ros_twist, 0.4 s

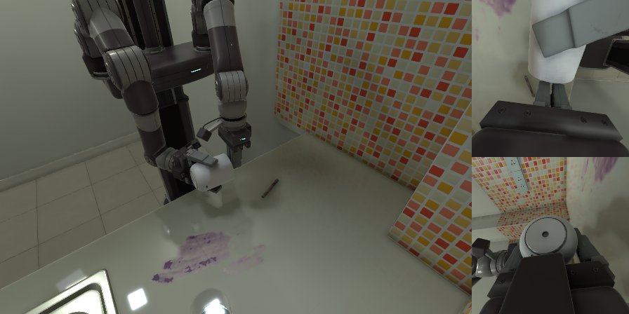R 519 -93 110, 92 39 4, 5 -2 -100, 84. L 511 -19 115, -1 -3 -100, -99 12 1, 9. Camera 946 -288 552, -65 41 -63, 57 82 -6

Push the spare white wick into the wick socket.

right_twist: {linear: {x: 0.000, y: 0.000, z: 0.000}, angular: {x: 0.00, y: 0.00, z: 0.00}}
right_gripper: {position: 0.073}
left_twist: {linear: {x: -0.001, y: -0.014, z: -0.001}, angular: {x: 0.00, y: 0.00, z: 0.00}}
left_gripper: {position: 0.000}
